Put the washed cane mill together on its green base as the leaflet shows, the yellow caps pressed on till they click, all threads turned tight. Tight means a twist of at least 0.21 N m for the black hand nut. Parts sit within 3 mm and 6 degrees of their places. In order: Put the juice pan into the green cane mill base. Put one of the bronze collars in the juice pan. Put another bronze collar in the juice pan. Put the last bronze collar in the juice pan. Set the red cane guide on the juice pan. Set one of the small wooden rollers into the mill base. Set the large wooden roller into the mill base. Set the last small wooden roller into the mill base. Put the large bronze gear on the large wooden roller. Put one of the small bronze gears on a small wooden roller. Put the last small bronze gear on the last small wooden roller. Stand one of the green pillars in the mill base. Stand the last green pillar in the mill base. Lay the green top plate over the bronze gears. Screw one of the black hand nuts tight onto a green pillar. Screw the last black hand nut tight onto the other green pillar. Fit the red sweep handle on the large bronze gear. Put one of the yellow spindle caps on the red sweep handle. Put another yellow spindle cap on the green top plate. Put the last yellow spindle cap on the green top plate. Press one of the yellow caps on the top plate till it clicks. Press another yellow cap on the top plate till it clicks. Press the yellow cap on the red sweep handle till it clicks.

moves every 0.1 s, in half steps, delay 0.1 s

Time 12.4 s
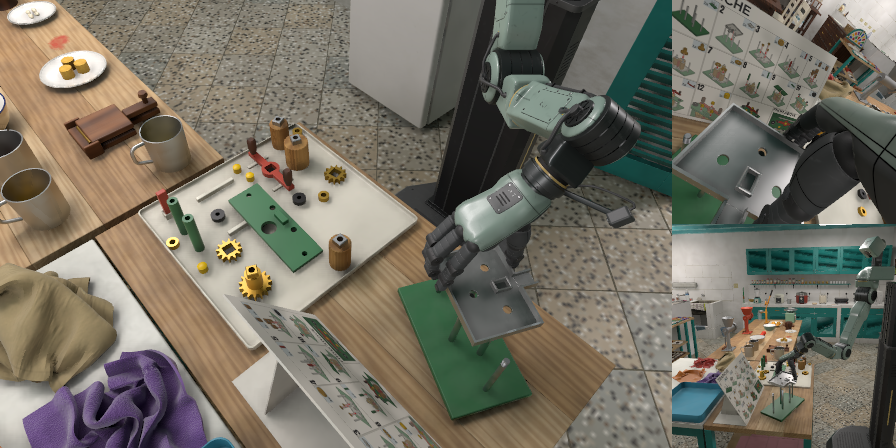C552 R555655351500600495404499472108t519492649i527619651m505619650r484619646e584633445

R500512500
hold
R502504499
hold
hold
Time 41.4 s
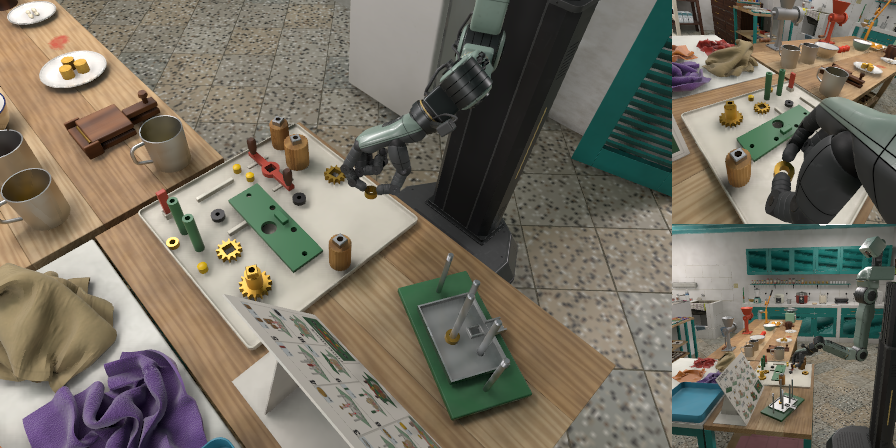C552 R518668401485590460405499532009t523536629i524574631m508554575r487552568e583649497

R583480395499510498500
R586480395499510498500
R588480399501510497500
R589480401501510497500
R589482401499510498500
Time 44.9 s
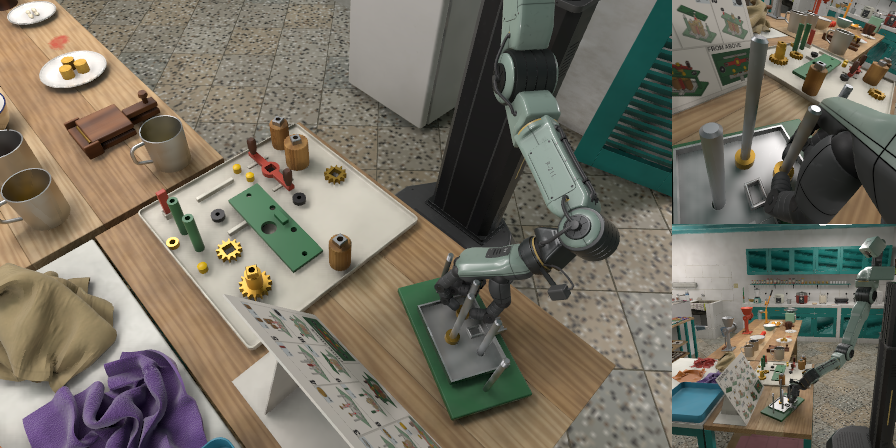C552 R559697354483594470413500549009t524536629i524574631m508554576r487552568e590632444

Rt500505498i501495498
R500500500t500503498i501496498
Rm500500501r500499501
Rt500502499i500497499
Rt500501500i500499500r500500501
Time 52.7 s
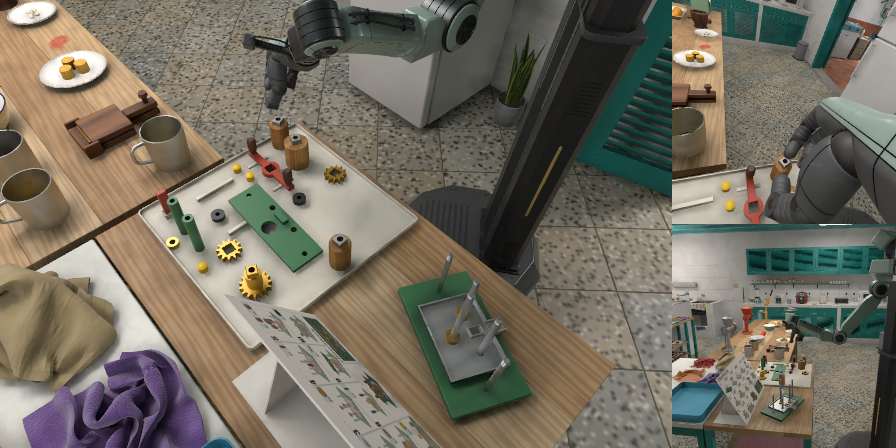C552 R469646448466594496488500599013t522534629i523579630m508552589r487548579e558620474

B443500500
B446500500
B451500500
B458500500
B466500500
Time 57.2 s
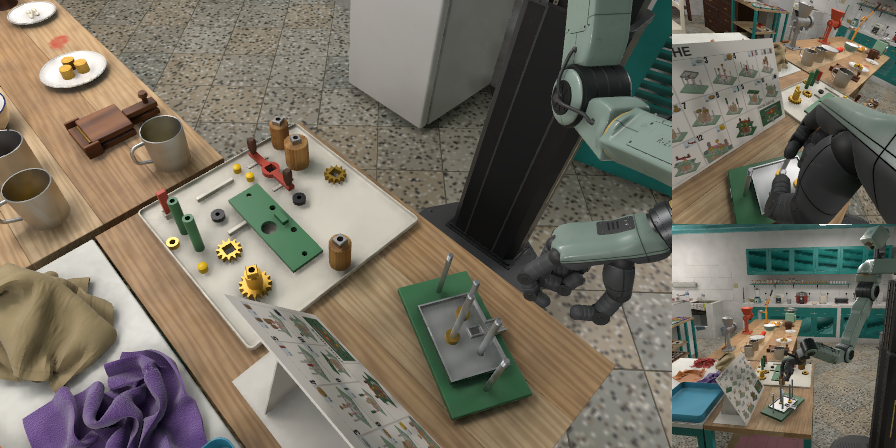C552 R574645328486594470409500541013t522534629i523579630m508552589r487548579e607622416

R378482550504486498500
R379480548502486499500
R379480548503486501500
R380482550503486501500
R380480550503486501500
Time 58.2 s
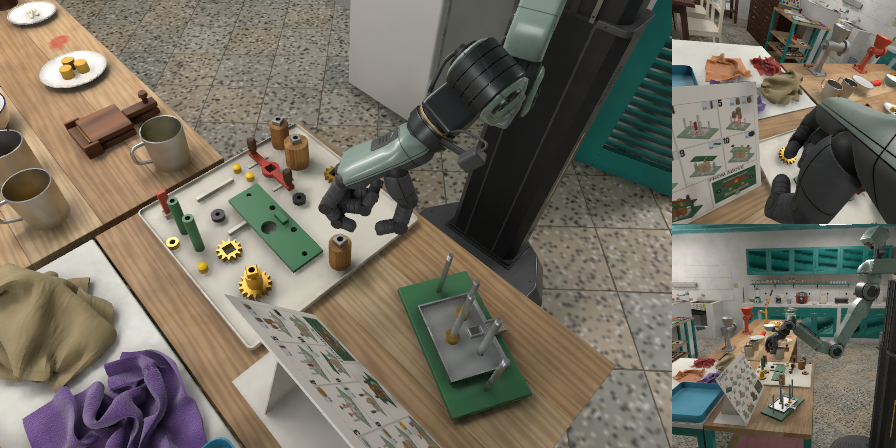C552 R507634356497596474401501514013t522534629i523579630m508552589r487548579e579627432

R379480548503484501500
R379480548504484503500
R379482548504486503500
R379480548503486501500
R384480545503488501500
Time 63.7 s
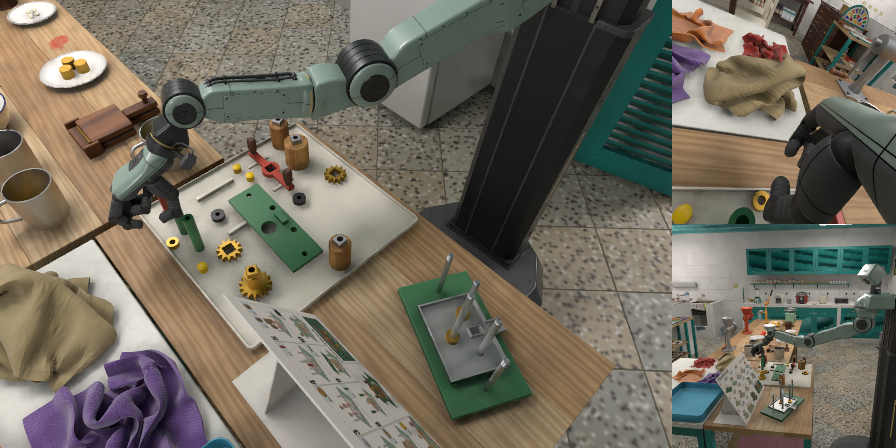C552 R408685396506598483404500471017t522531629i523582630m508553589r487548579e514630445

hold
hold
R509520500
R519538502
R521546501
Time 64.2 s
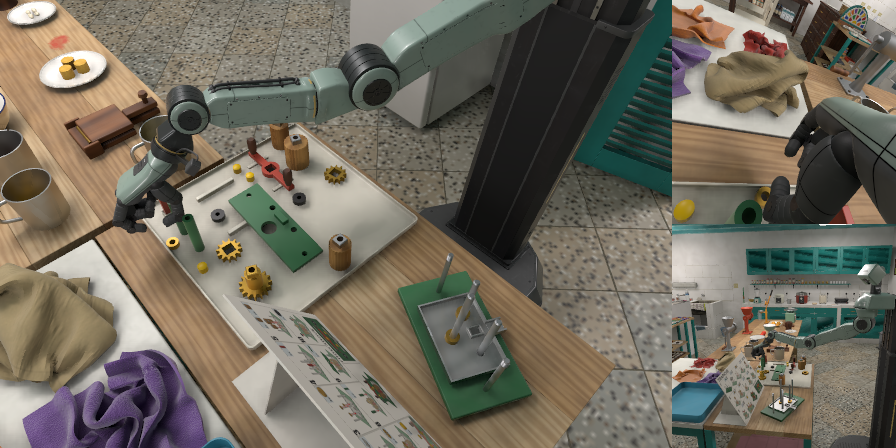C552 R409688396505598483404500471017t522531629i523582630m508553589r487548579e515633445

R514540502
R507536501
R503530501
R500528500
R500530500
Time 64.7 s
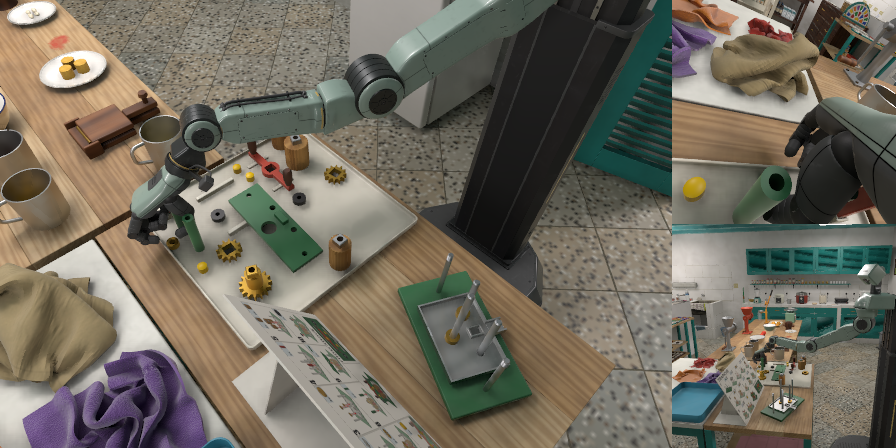C552 R412698397505598483404500471017t522531629i523582630m508553589r487548579e518639446

R500524500
R500518500
R500510500
hold
hold
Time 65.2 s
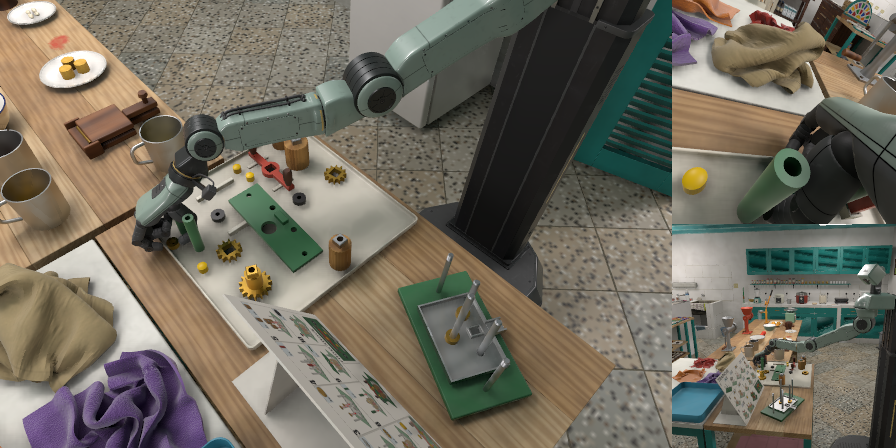C552 R412704397505598483404500471017t522531629i523582630m508553589r487548579e518637446

Rt500502500i500498500
Rt500505500i500495500
hold
Ri501495500
Rt500499499i500498499
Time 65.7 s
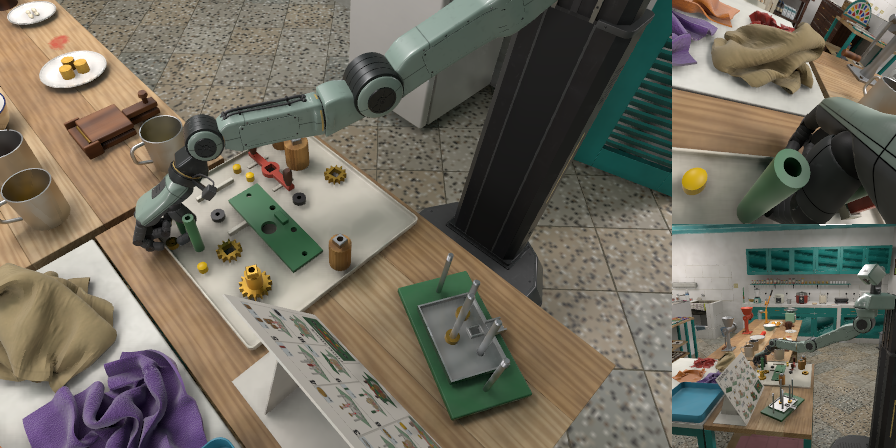C552 R412703397505598483404500471013t522534629i523579631m508553589r487548579e518638446

Rt501501499i501496498m500500498r500501498
Rt501504498i501494497m500500496r500500496
Rt500506498i501493497
Rt500507498i501492497m500500496r500500496
Rm500500496r500500497
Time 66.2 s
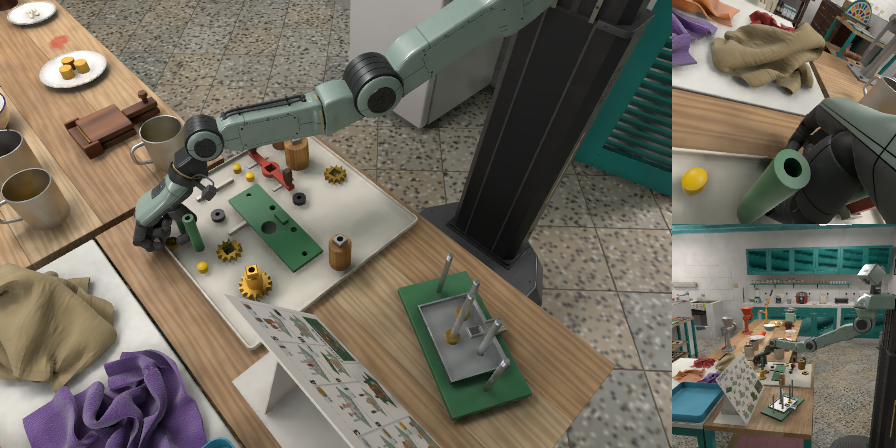C552 R412703396505598483404500471012t522535628i523579631m508553585r487548576e518637446

Rm500500496r500500497
Ri501492497m500500496r500501497
Rt500502500i501492497m500500496r500501497
Rr500501497
Rt500501500m500500497r500501497
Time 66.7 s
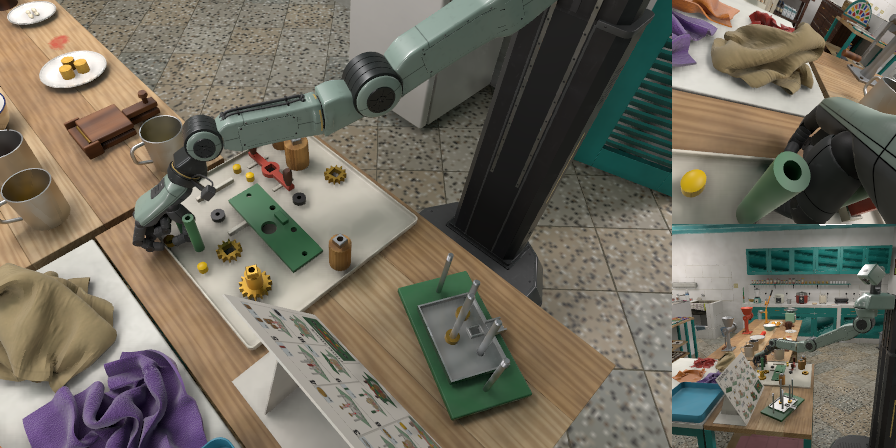C552 R411703396505598483404500471005t523541627i523577631m508553579r487549571e517637446

Rm500501497
Rr500501498
Rr499502499
hold
hold
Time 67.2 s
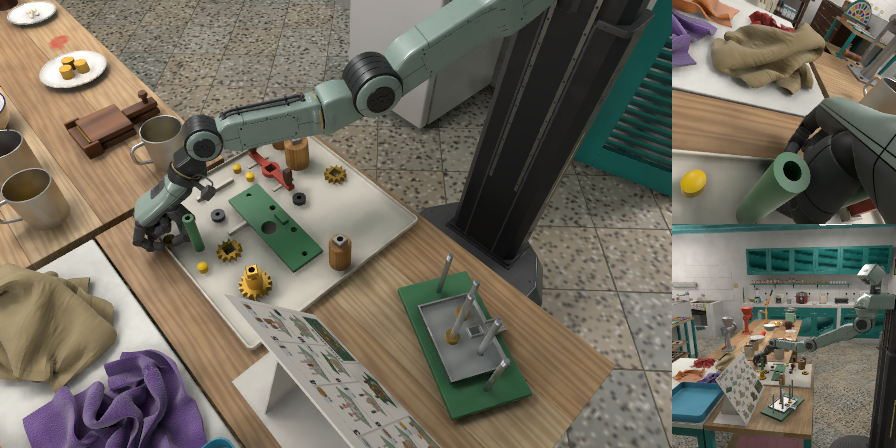C552 R411703396505598483404500471004t523542627i523577631m508554576r486551568e517637446

hold
hold
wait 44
R505476502
R505452502
R504436503t500503499i501491496
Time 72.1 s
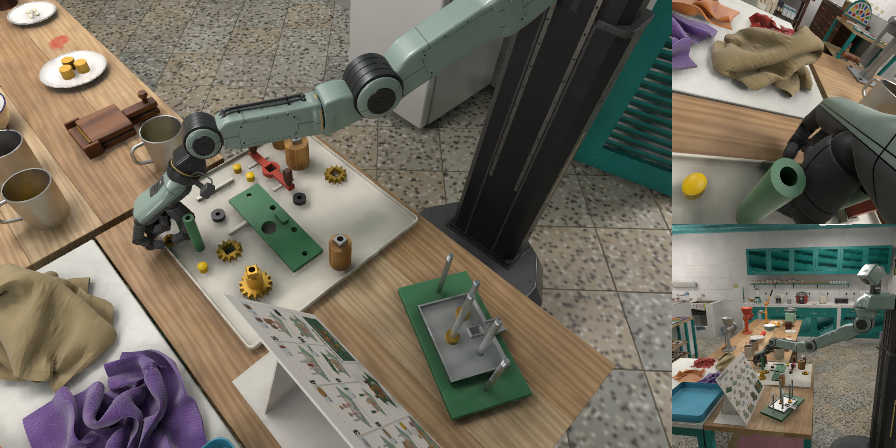C552 R412700396505598483404500471002t523542626i524572629m508554576r486552568e518638446

R501430502i501496499
R500430500t499497502i499503503m500499514r501496512
R503432496502502499500t499499503i499501504
R522436490502504499500t500502503i500499503
R541440483500508500500i500496501
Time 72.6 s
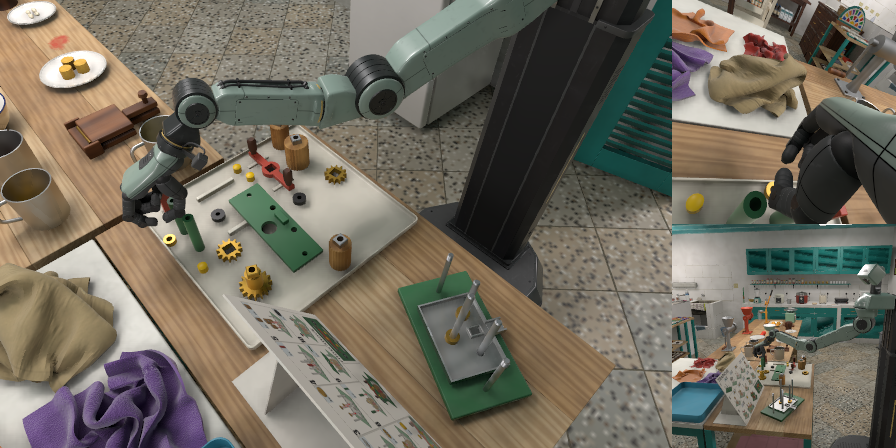C552 R413681396504599484404499472000t522542628i524570631m508552588r487548578e518639446

R560458477500512500500t500505500i501495500
R574478470500514500500t500505500i501495500
R585496465501516497500
R591526462501516497500t500499499i500499499
R592558461501518497500t500502498i500497498m500500498r500501499
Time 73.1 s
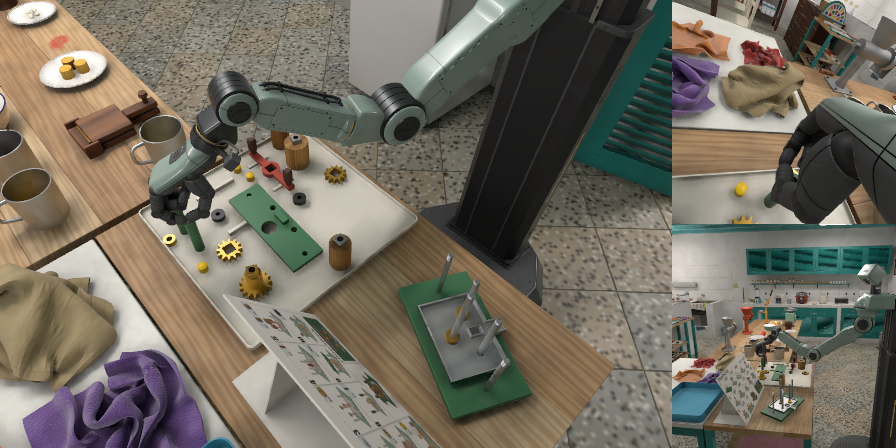C552 R431674389501598483401499485000t522548629i525564632m508553590r487548579e530651441

R585578465501516497500i500496498m500500496r500500497
R572578469500514500500t501505498i501495498r500500496
R546568481500510500500t500502499i500497499m500500496r500500496
R521550493m500500496r500500497
R504528498i500498499r500501498
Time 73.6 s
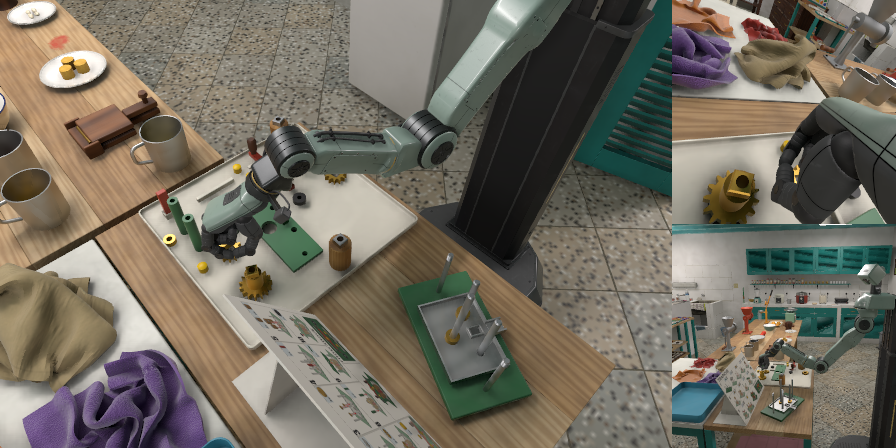C552 R449692381499599483400499498000t522548628i525562631m508553585r487548575e548667439

R500510500r500501498
Ri500499499
hold
hold
R500496500
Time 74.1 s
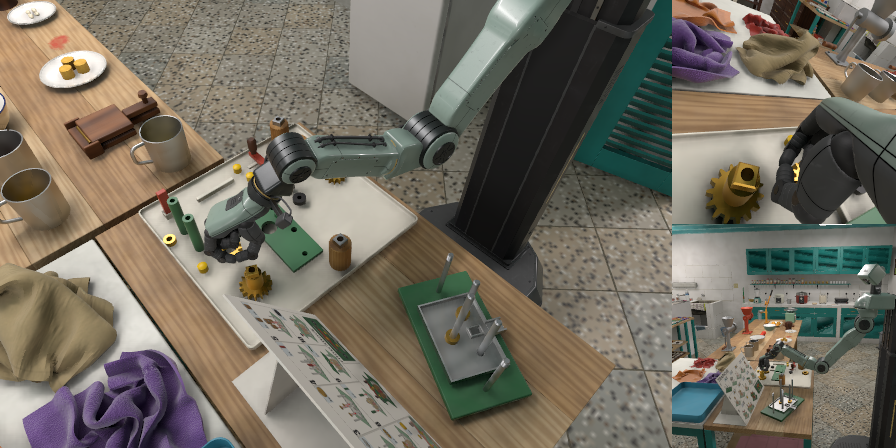C552 R450695381500599483400499497000t522548628i525563631m508553582r487549573e549667440

R500488500t500501499e497486499
R500476500e498474501
R500468500e498466501
R500462500e497462499
R500452500e497458499
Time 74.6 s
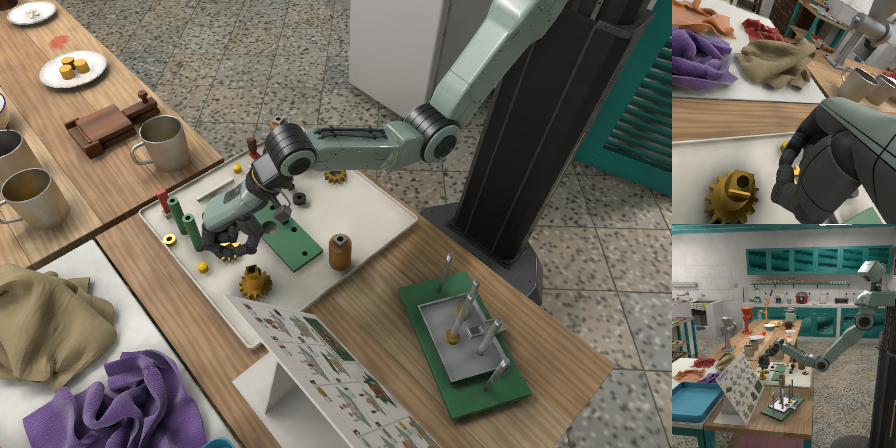C552 R450689381500599483400499497000t522547628i525563630m508553582r487549573e549663440

R500446500e496456497
R500454500e497458499
R500460500e498458501
R500462500e500458500
R500460500e500458500
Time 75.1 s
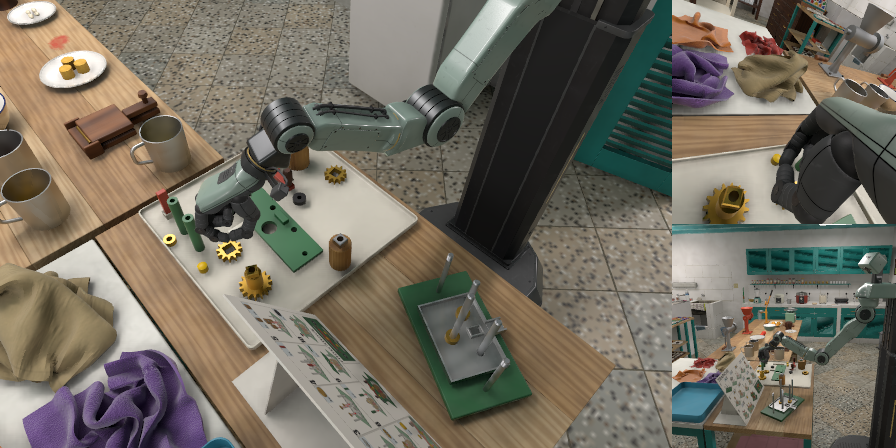C552 R450676381500599483400499497000t522547628i525563630m508553582r487549573e548651439

R500458500e500458500
R500456500e497458499
R500460500e500460500
R500460500e500458500
R500458500e500456500
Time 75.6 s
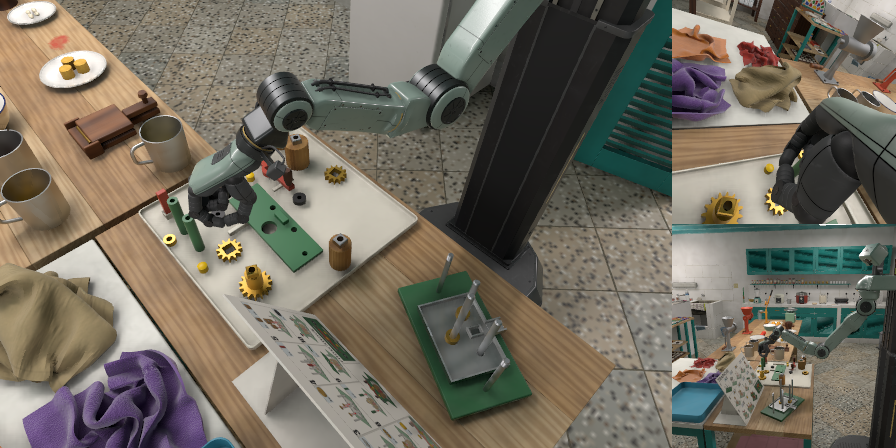C552 R450664381500599483400499497000t522547628i525563630m508553582r487549573e548640439

R500456500e499456498
R502456499e499458498
R502460499t501502500e500460500
R500462500e500460500
R500460500e498458501
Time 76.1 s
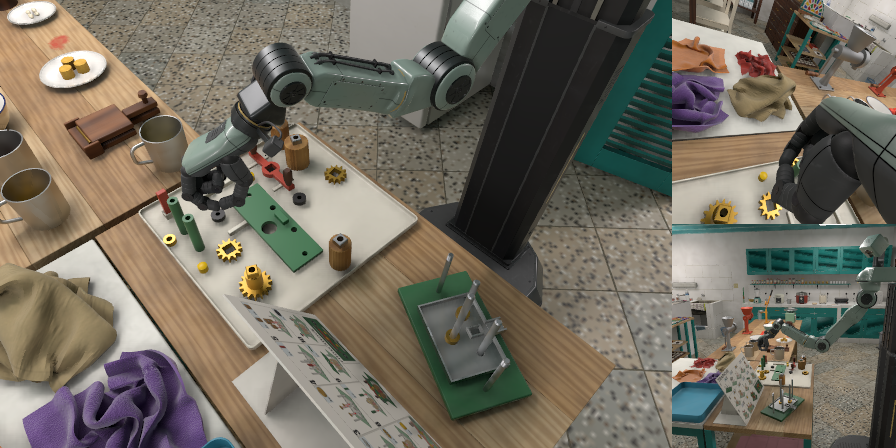C552 R450653381500599483400499497000t522547628i525563631m508553582r487549573e548628439

R500458500t500502499e498456501
R500456500e498456501
R500458500e498458501
R500458500e498458501
R500462500e500458500
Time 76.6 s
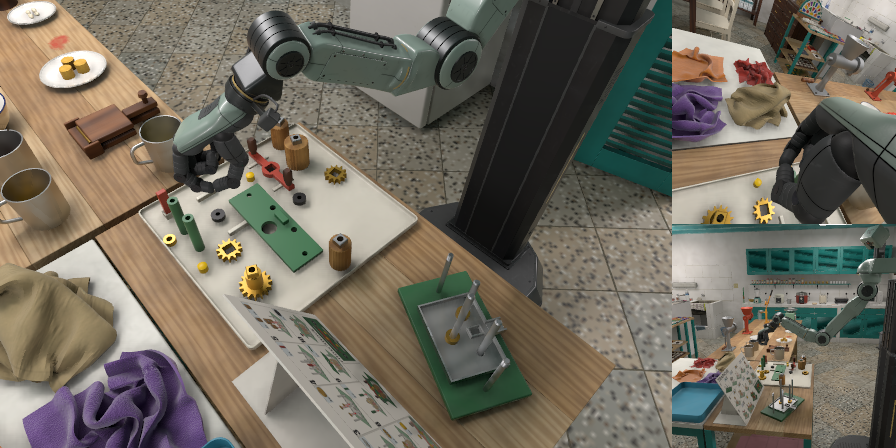C552 R450641381500599483400499497000t522548628i525563631m508553582r487549573e548616439

R500468500e501460502
R500478500e501468502
R501488502t500501499e501484502
hold
R500498500
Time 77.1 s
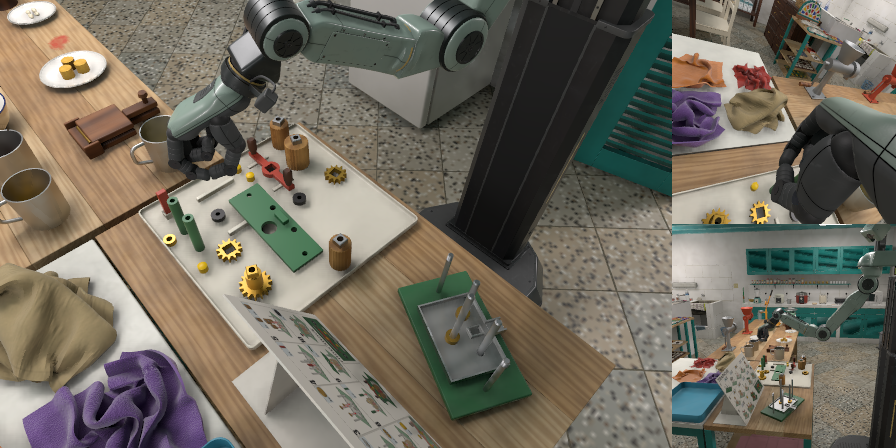C552 R450635381500599483400499497000t522547628i525563631m508553582r487549573e549607440

hold
hold
hold
R530504488500506500500
R563512475499512498500
R597520461500518500500
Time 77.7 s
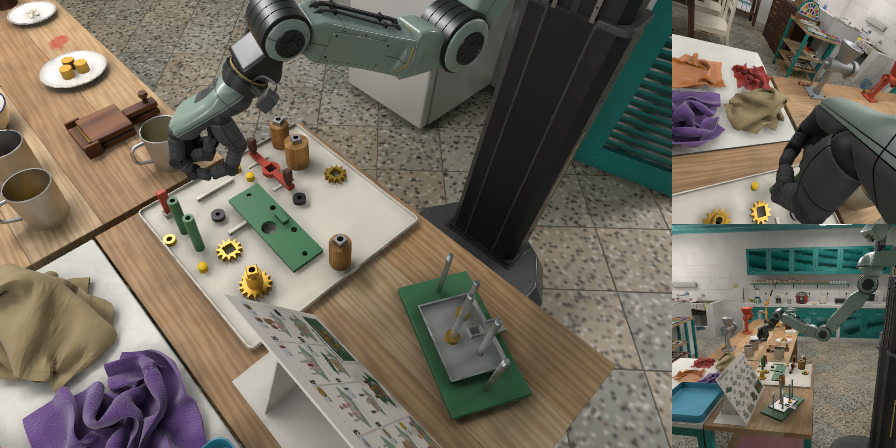C552 R452635380499598483400499499000t522547628i525563631m508553582r487549573e550608439

R619522451502524499500
R626524448502526499500
R626526448502524499500
R627528450499524498500
R624526449499524498500
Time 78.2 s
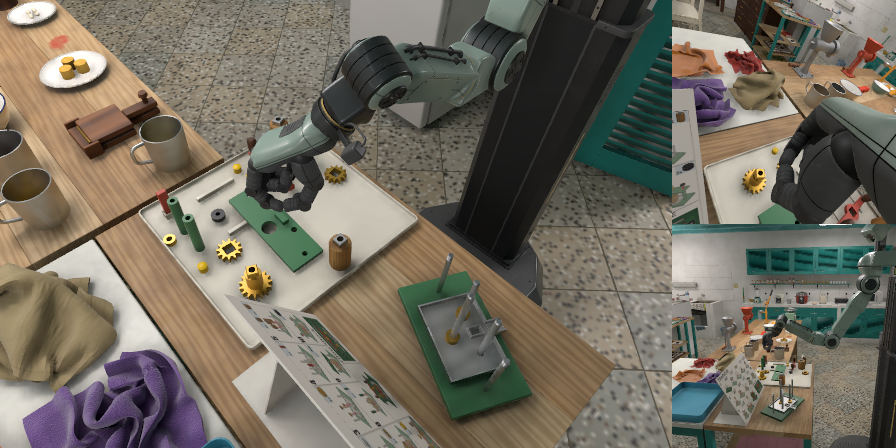C552 R482641368496598483402499520000t522547628i525563631m508553582r487549573e569616436

R626524448501524497500
R628526447501526497500
R626528448501526497500
R626526448501524497500
R626524448501524497500
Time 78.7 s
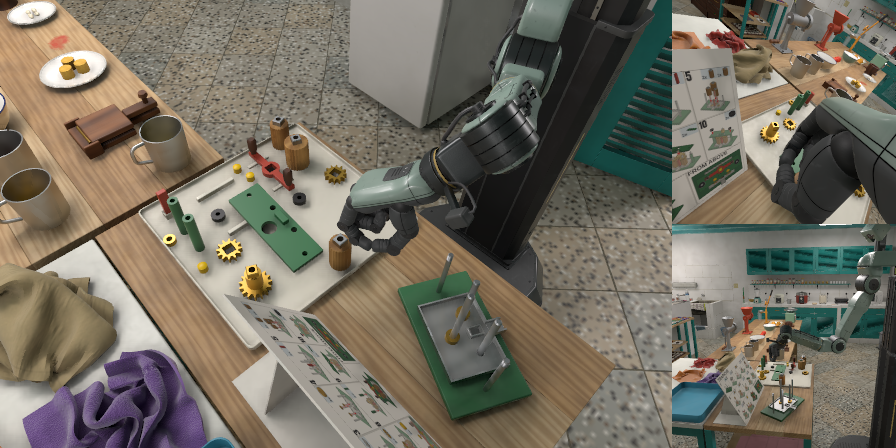C552 R517648354492598484410499543000t522547628i525563631m508553582r487549573e584618430

R626524448501526497500
R628526447501526497500
R624526449501524497500
R611536455501522497500
R593544463501518497500
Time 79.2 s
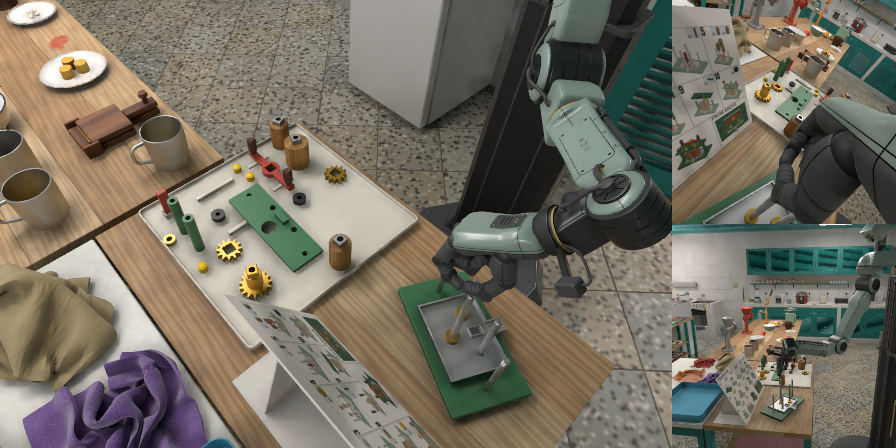C552 R551655341488598487423499563000t522547628i525563631m508553582r487549573e595612417

R554548479499510498500
R518546492
R500530500
hold
hold
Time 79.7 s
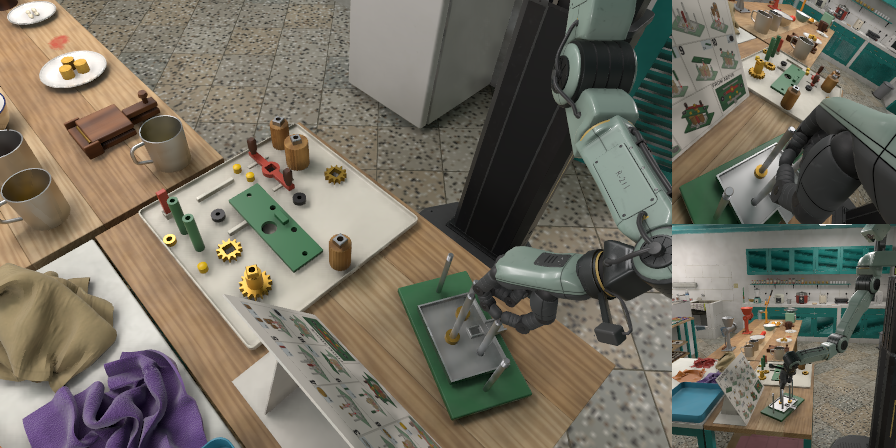C552 R564667336487598488428499570000t522547628i525563631m508553582r487549573e600607410

hold
hold
Rt501502500
hold
hold
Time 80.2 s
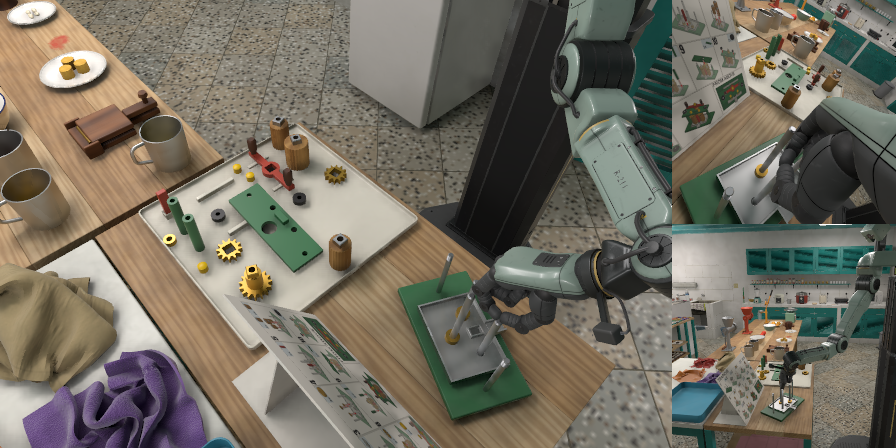C552 R564667335488598487428500570000t522547628i525563631m508553582r487549573e600608410

Rt500502499
R500496500
R498474501
R493450503502498499500
R457440518501488497500
R415444535503478496500
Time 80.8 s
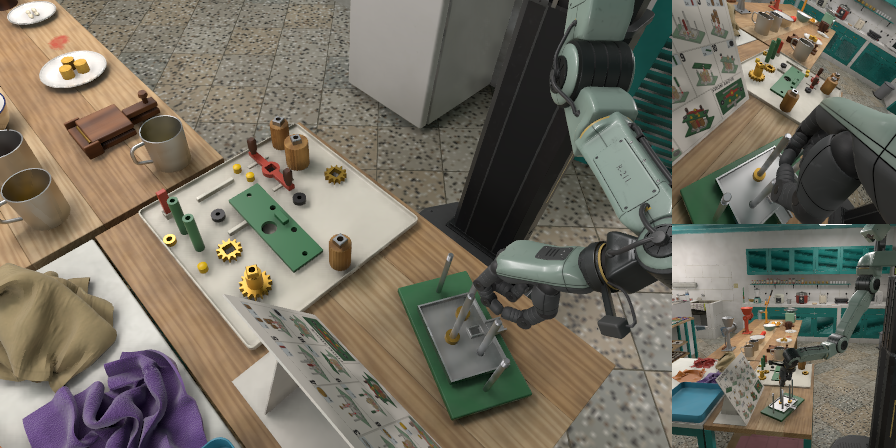C552 R563661336488599488428500569000t522548628i525563631m508553582r487549573e599608411

R391448546504474498500
R385450547504472498500t500501499
R385454547504470498500
R388454548504470500500
R390452547504470500500
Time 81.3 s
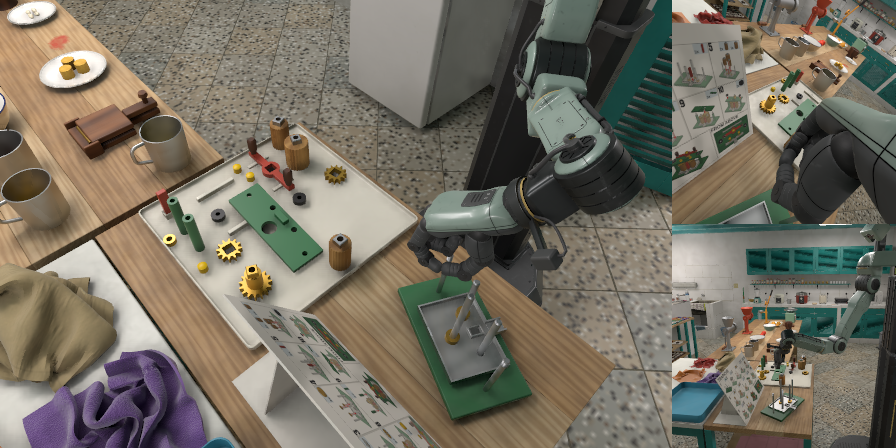C552 R536647347495599488413501549000t522547628i525563631m508553582r487549573e589615422

R389452545504472500500
R387452546504472500500
R387452546504472500500
R389452545503472501500
R391452544504470503500
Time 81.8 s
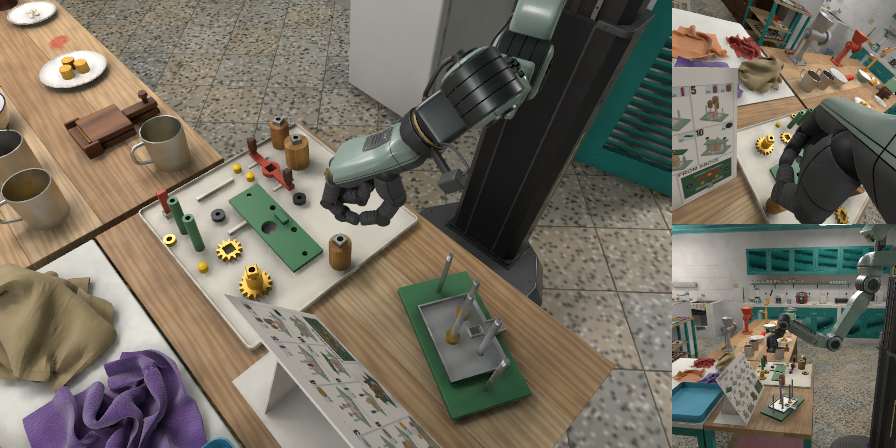C552 R505634360499600492403501523000t522547628i525563631m508553582r487549573e576615428

R391452544505470502500
R390452547504472500500
R390452547503472501500
R389452545504472503500
R389450545504472503500
